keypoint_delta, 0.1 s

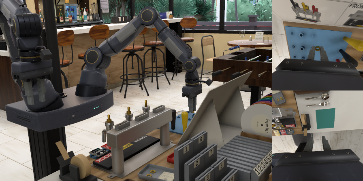R -318 267 966, 0 100 0, -64 0 -77, 30. L 253 506 1527, 1 100 0, -64 0 -77, 16. Base. Camera 579, -1 25 97, 100 4 0

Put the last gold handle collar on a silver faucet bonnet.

R499500500 L461456463510499513489499488 B500500500
